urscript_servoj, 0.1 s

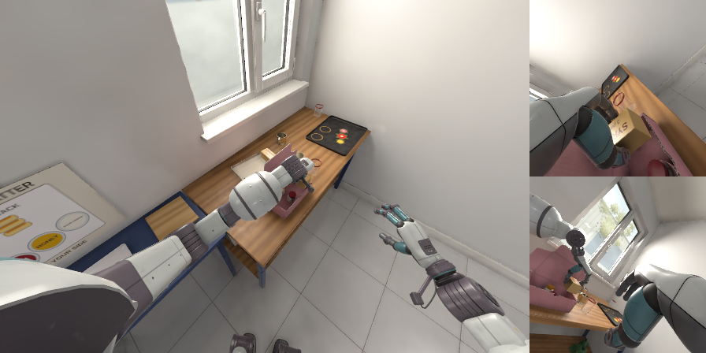R joints -27 49 9 123 -12 5 52, 488 -345 219, 70 26 -67, 60 31 74, 74, tips 21 11 153, 30 105 155, 6 105 154. L joints 41 13 -45 94 4 -64 15, 738 -48 139, 28 15 -95, -85 50 -17, 51, tips 22 -19 153, 30 -89 155, 5 -91 154. Torso joints 555. Base. Head 11 48. Camera 124 15 803, 65 12 -75, 18 -98 0
servoj([-0.4799, 0.8515, 0.1627, 2.1490, -0.2128, 0.0870, 0.9108]) # right
rq_move(97) # right
set_thumb([0.021, 0.011, 0.153]) # right
set_index([0.030, 0.105, 0.155]) # right
set_middle([0.006, 0.105, 0.154]) # right
servoj([0.7104, 0.2346, -0.7867, 1.6349, 0.0764, -1.1208, 0.2553]) # left
rq_move(146) # left
set_thumb([0.022, -0.019, 0.153]) # left
set_index([0.030, -0.089, 0.155]) # left
set_middle([0.005, -0.091, 0.154]) # left
set_torso([0.555])
set_base([0.000, 0.000, 0.0000])
set_head([0.1844, 0.8441])

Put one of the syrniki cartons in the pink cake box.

servoj([-0.4797, 0.8508, 0.1612, 2.1482, -0.2135, 0.0863, 0.9101]) # right
rq_move(96) # right
set_middle([0.006, 0.105, 0.155]) # right
servoj([0.7016, 0.2386, -0.7846, 1.6349, 0.0740, -1.1139, 0.2530]) # left
rq_move(179) # left
set_thumb([0.022, -0.041, 0.149]) # left
set_index([0.029, -0.075, 0.152]) # left
set_middle([0.006, -0.083, 0.153]) # left
set_base([0.000, 0.000, -0.0001])
